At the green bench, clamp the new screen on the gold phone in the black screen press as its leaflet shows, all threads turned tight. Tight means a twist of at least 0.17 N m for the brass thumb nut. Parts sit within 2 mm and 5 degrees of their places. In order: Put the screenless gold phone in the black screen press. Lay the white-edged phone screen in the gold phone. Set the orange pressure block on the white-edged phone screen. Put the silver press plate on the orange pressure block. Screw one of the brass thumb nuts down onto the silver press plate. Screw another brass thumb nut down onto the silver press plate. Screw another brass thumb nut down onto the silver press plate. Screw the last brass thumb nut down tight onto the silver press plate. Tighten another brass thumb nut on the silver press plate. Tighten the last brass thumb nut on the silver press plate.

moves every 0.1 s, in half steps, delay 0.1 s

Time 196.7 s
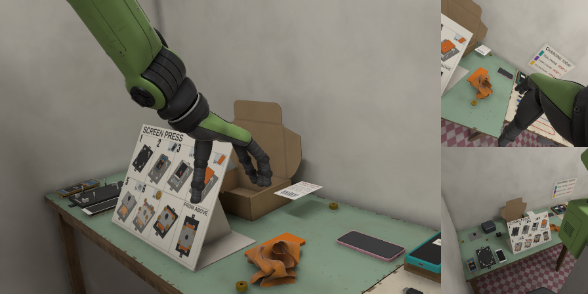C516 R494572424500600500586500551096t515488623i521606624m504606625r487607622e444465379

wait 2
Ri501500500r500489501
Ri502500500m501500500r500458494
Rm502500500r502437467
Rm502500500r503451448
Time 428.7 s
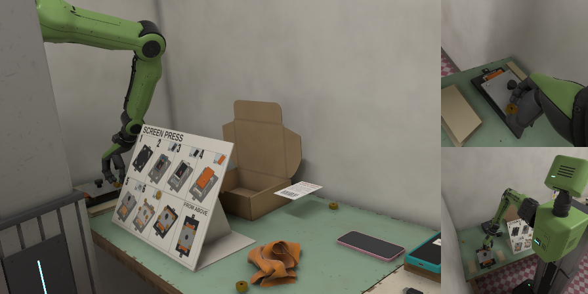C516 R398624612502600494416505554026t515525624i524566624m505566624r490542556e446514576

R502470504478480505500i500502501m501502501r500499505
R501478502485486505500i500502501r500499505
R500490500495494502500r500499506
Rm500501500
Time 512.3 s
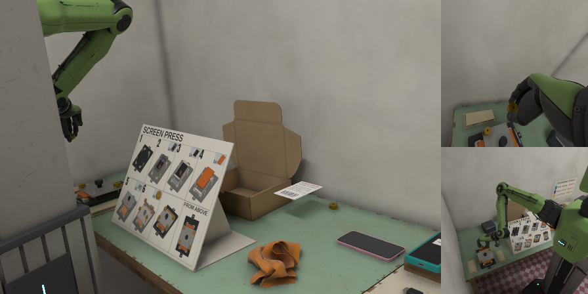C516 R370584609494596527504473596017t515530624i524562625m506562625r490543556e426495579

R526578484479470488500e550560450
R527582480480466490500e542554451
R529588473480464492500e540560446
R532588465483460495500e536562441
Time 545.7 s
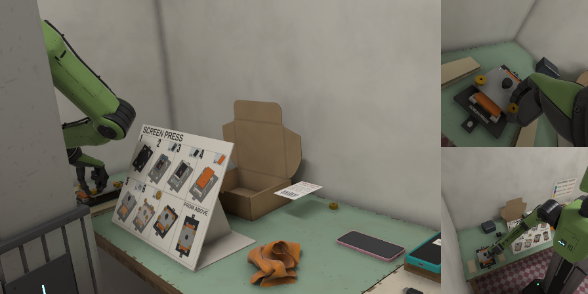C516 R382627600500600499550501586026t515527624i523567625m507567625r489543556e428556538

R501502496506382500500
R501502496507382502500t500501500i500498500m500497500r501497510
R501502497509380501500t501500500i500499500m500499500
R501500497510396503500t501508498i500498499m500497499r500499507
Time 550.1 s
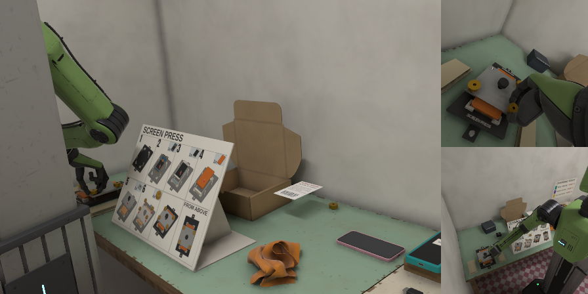C516 R382627600499600499567501574023t514527624i524566626m506565625r490541557e423560539

R499500498504382501500
R499500498506382500500
R501500497506382500500t501500500i500496499m500497500r500498509
R501502497509382501500t502507499i499495499m500497499r500498508
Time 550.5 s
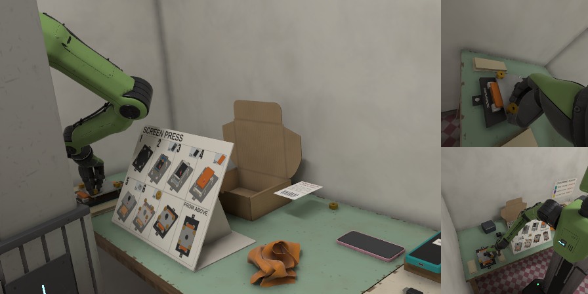C516 R382627599500600502489498599024t514527624i524566625m506565625r490541560e441543541

R501500497510398503500t502518495i498491497m500493497r500500503
R500500500503474501500t503527491i498487496m499489495r500500497
R499500503494560500500t502524491r500500497
R499500503491610499500t501523492m500490496r500500497
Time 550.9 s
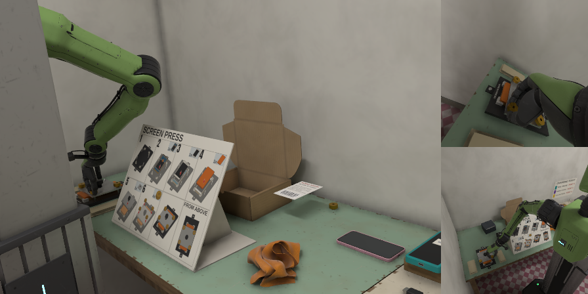C516 R382627599499600504458495591017t516531623i524562625m506562624r490540562e445535544

R501500502492620501500t501521493i498490497m500492497r500500497
R501500504492620501500t501518494i498492497m500493497
R501500502494622502500t502516495i499493498m500494498r500501497
R503500501497622499500t501513496i499495498m500495498
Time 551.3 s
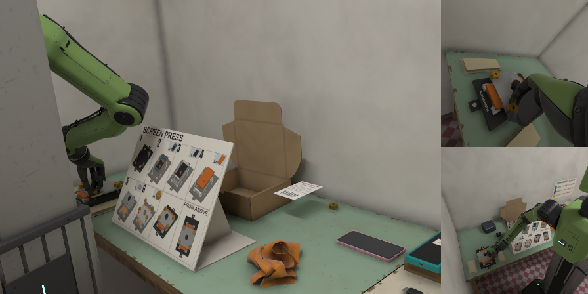C516 R381627599499600499538501592017t514531624i523562625m506562624r490540559e434552538

R500500500501620497500t501512497i499496499m500496499r500501498
R500498500506620492500t501511497r500501499
R497498499507604489500t501508498i500497499m500497499
R500500500501528496500t501503499i500499499m500499499
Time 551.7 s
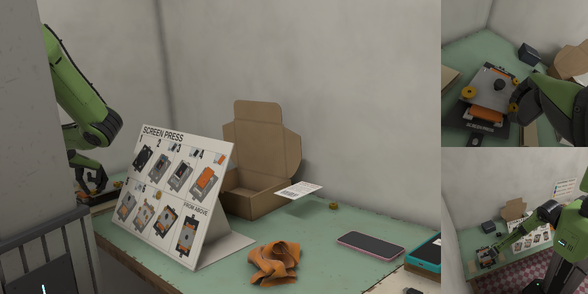C516 R381627599501600502594498534018t513530624i523562625m506563625r490542557e414564541

R502500499495442504500t501499500i500501500m500500499r500499501
R506500500494394508500t501497500i500501500m500500499
R504500499496382506500t500498500i500502500m500501500
R501500497500382500500
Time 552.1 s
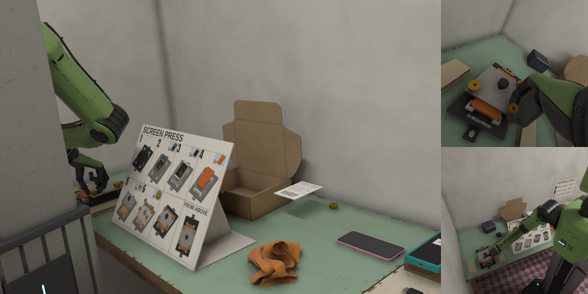C516 R382627600499600499575501567022t515527624i524564625m506564624r490541557e418562539

R499500498502382499500
R499502498506382500500
R499500498506382500500t501500500i500498501m501498501r500499509
R501500497509382501500t501504499i500501500m501500500r500499508
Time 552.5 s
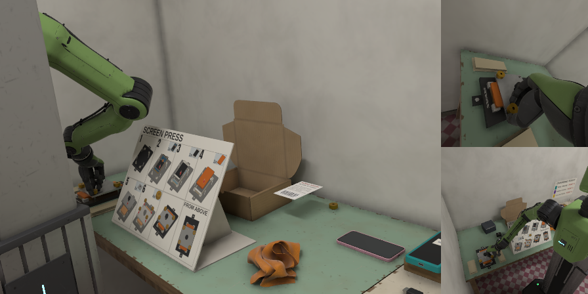C516 R382627599500600501500499600024t514527624i524565625m506565624r490541558e437548539

R501500497510396503500t502515496i499495498m500495498r500500504
R500500500503474501500t503527491i498489496m499489495r500501498
R499500503494560500500t503532487i498486495m499486494r500500497
R499500503490608501500t502530488r500500497
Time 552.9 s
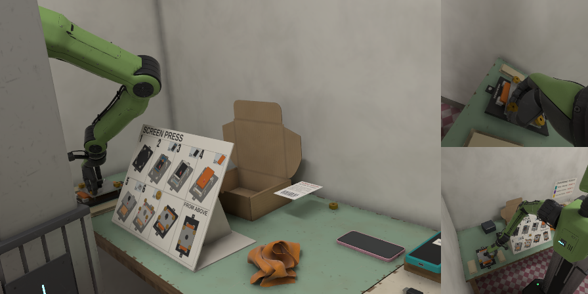C516 R382627599499600505459495591017t515531623i523562624m506562624r490541563e445536544

R499500504492620501500t503529488i498488496m500489495r500500497
R501500504494622500500t504525490i498490497m500490496
R501500504494620500500t505522492i499492498m500492497r500501497
R503500503497620499500t507519494i499495499m500493498
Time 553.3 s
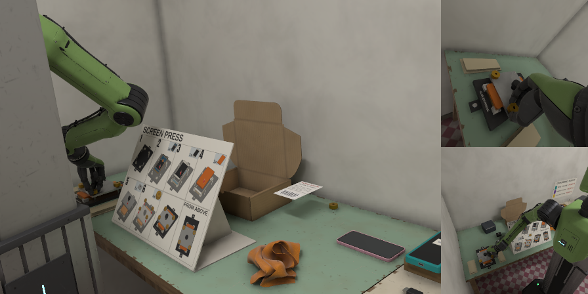C516 R381627599499600499539501592016t512531623i523561624m506563624r490541560e434552538

R501500502501620497500t507516495i499496499m500494498r500501497
R500500500506620492500t508513496i499498499m499495498r500501498
R497500499507612489500t509511497i499499499m499496498
R497498499507572489500t510510498r500501499
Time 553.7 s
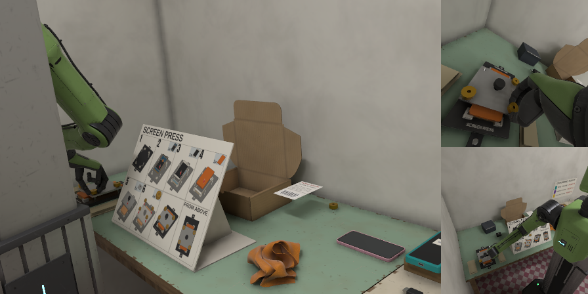C516 R381627599502600501595498532017t510532623i524563625m506563624r490542556e413564541

Rt507512497i498494499m500494498
Rt504516495i498492498m500489496
R501498497500500500500t501517494i499491498m500489496
Rt500513496i499494498m500492497
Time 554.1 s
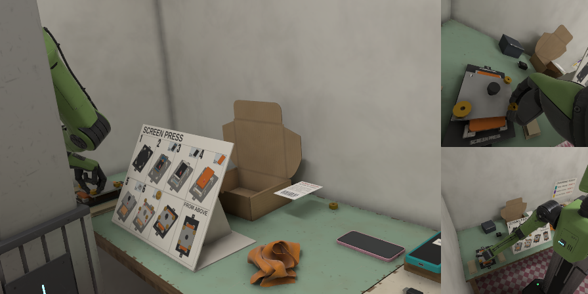C516 R381627600505600503599494511017t518532624i523563625m506564624r490543556e404566544

Rt500504499i499499500m500498500
Rt500499500i500502500m500501500
Rt500498500i500503500m500502500
Rt500497500i500503500m500503500
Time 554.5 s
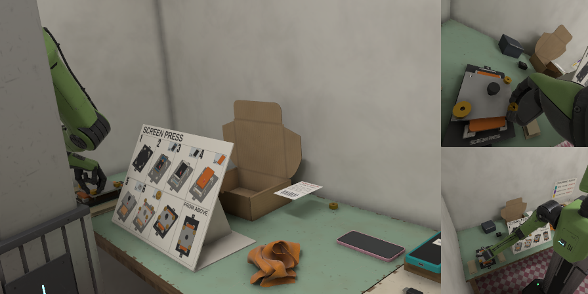C516 R381627600506600503599494511020t517530624i524564625m506566625r490543556e404566544

hold
Rm500501500
Rt499498500i500501500r500499503
R500498500t499497500i500502500m500501500r500499505
R500494500500498500500t498497500r500499506
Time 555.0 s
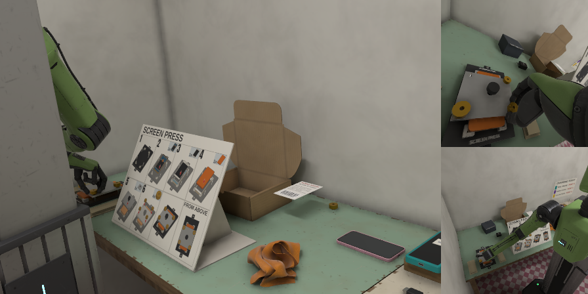C516 R381627599506600503599494511025t517528624i524567625m506568625r490543556e404566544

R500488500500494500500i500502500r500499506
R500478500502494499500r500499505
R499472498504494499500
R501468497506490500500
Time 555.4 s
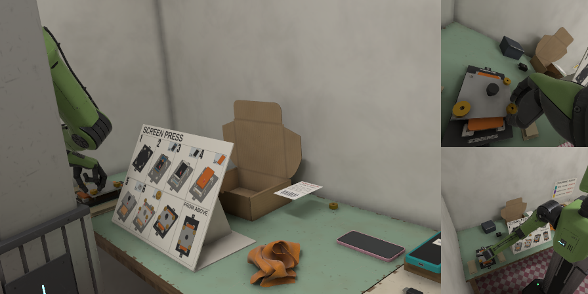C516 R381625599506600503599494514029t515525624i524569625m506569625r490541564e406566544

R501468497507488502500
R499480498505490502500
R500492500r500500501
hold
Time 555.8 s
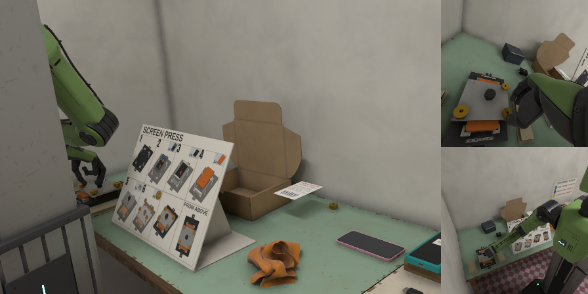C516 R381619599504600508598494521029t515525624i524569625m506569625r490541565e411564543

R500500500
hold
hold
R500496500
R500482500e498484501
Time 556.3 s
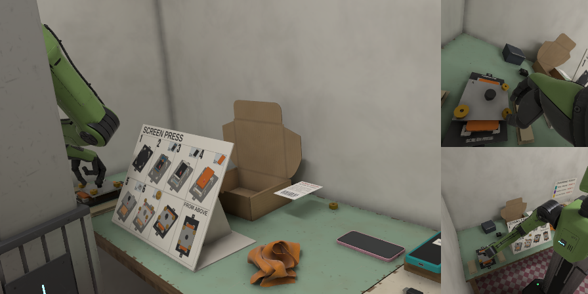C516 R381619599504600508598494521030t515525624i524569625m506569625r490541566e411564543

R500464500e498464501
R500450500e500452500
R502446499e501452502
R502444499e501452502
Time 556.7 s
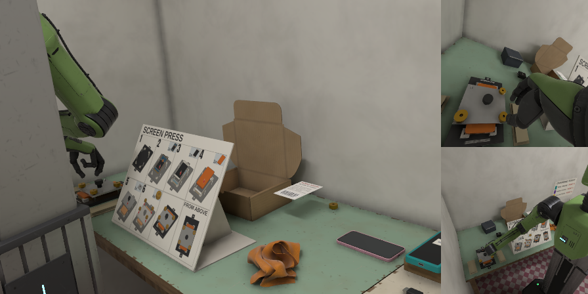C516 R381609599504600508598494521030t515525624i524569625m506569625r490541566e411555543

R500448500e501452502
R500460500e497456499
R500478500e497472499
hold
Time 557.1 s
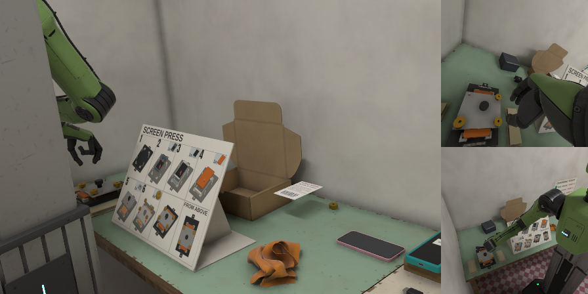C516 R381601599504600508598494521030t515525624i524569625m506569625r490541566e411548543

hold
R500500500
hold
Rt500498500i500501500m500502500
R510506509503494501500
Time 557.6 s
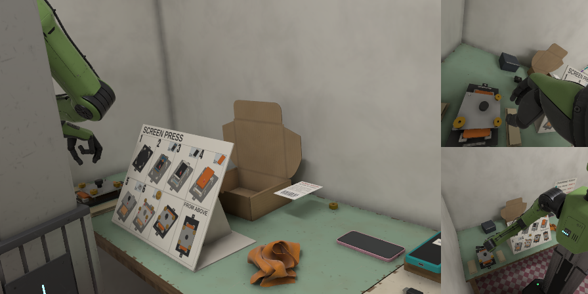C516 R381601599504600508598494521030t515525624i524569625m506569625r490541566e411546543

R524518526504486501500m500501500
R542532547509474501500
R556540563512462504500
R565540570514450504500
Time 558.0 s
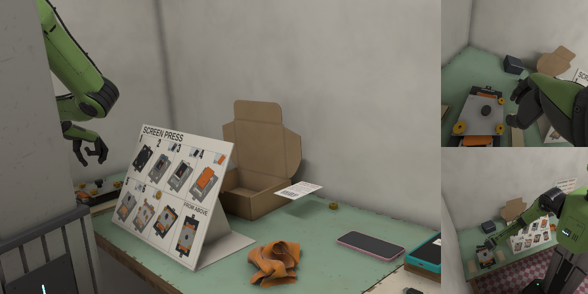C516 R386605604503599511595494530033t515523624i524570625m506571625r490541566e415544544

R569534571512444504500
R568526567512438504500
R564518560510436503500
R557508548507436502500
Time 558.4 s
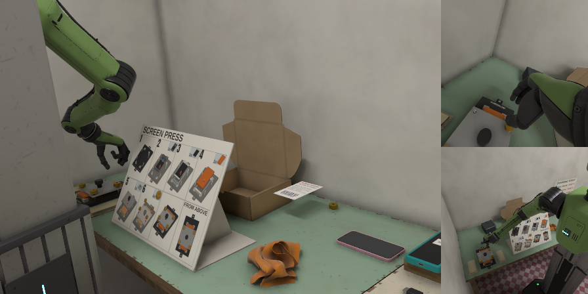C516 R399612619495598519577492563033t515523624i524570625m506571625r490541566e428535545

R551500537503436503500
R547492526501436504500
R543486519499436503500
R537480508496436501500
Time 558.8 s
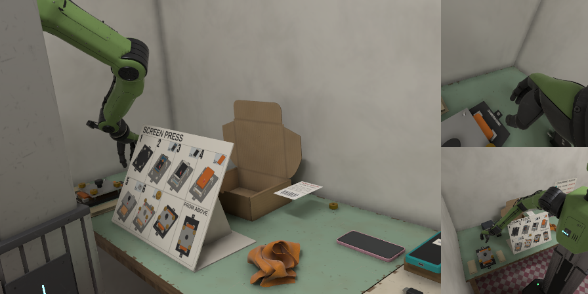C516 R409613627484597517542491590033t515523624i524570625m506571625r490541566e439522548

R532478499494436502500
R528474488491436505500
R524468479489438506500
R521468476489448504500
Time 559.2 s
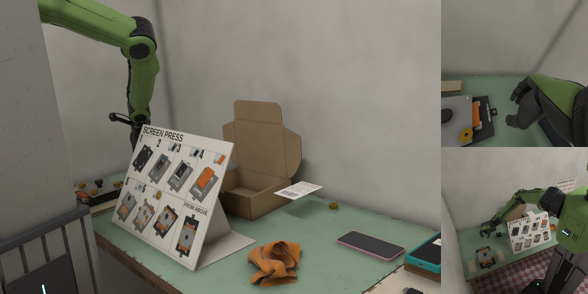C516 R416609626478598504498495600033t515523624i524570625m506571625r490541566e444510553

R514474478491462503500
R507484485494478502500
R502492493
R501498497498498501500
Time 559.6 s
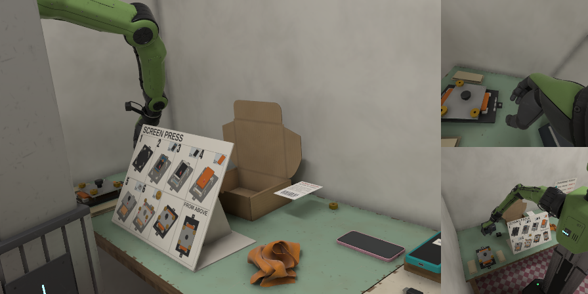C516 R420604622477597491469501595033t515523624i524570625m506571625r490541566e444503557

R500498500
hold
hold
hold
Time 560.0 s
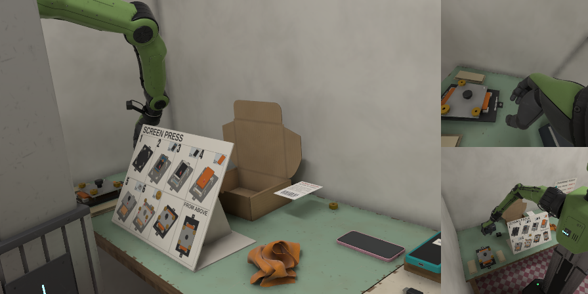C516 R420603622476597490468502595033t515523624i524570625m506571625r490541566e444502557

B499500499
B495500491
B488500478
B480501463
R507500495 B472501450
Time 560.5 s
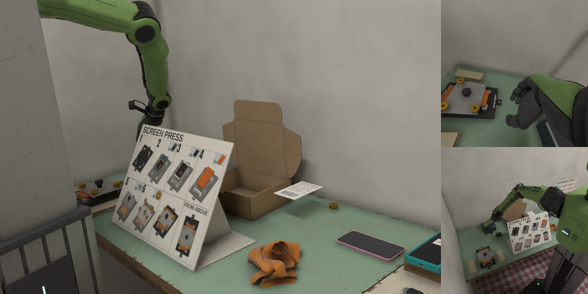C516 R424604620477597491471502596033t515523624i524570625m506571625r490541566e448502554

R508500494 B466502439
B461502430
B458503423
B456503420
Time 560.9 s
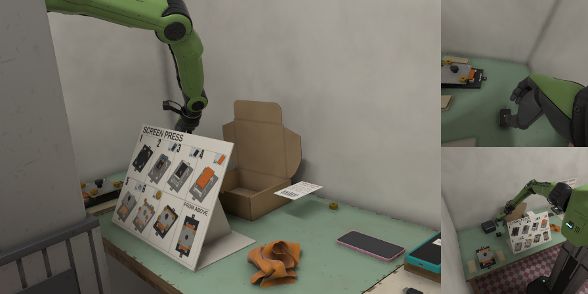C516 R465604595475597495489502599033t515523624i524570625m506571625r490541566e479502523

R502500499 B455504419
B456504422
B458503426
B463503435
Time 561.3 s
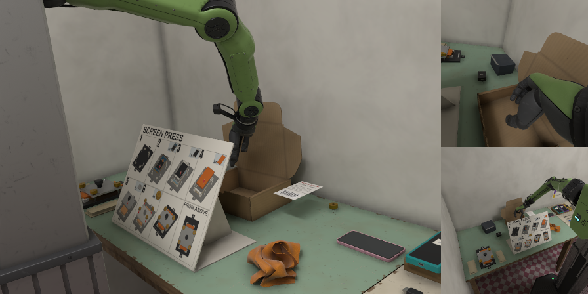C516 R502604562474597501509502600033t515523624i524570625m506571625r490541566e498503493

R494498503 B468502444
B474502455
R495498503 B481501469
B489501482
